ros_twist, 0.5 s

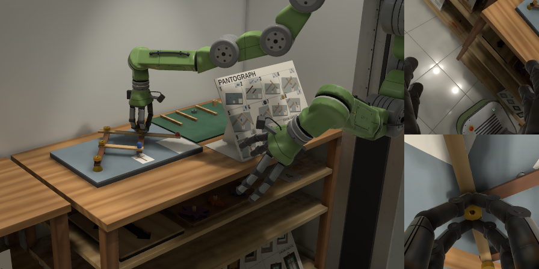R 474 -578 73, 0 0 -100, 75 66 0, 0, tips 19 -3 146, 18 6 146, -18 5 147, -18 -4 146. L 523 192 252, 41 -55 -73, -52 -80 31, 126, tips 18 74 147, 18 -74 147, -18 -74 147, -18 74 147. Base. Camera 1173 1157 809, -44 -81 -38, -88 47 2

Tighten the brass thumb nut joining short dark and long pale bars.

right_twist: {linear: {x: 0.000, y: 0.000, z: -0.002}, angular: {x: -0.01, y: -0.01, z: -2.09}}
right_gripper: {position: 0.000}
right_thumb: {thumb_x: 0.000, thumb_y: 0.000, thumb_z: 0.000}
right_index: {index_x: 0.000, index_y: 0.000, index_z: 0.000}
right_middle: {middle_x: 0.000, middle_y: 0.000, middle_z: 0.000}
right_ring: {ring_x: 0.000, ring_y: 0.000, ring_z: 0.000}
left_twist: {linear: {x: 0.000, y: 0.000, z: 0.000}, angular: {x: 0.00, y: 0.00, z: 0.00}}
left_gripper: {position: 0.126}
left_thumb: {thumb_x: 0.000, thumb_y: 0.000, thumb_z: 0.000}
left_index: {index_x: 0.000, index_y: 0.000, index_z: 0.000}
left_middle: {middle_x: 0.000, middle_y: 0.000, middle_z: 0.000}
left_ring: {ring_x: 0.000, ring_y: 0.000, ring_z: 0.000}
cmd_vel: {linear: {x: 0.000, y: 0.000}, angular: {z: 0.000}}
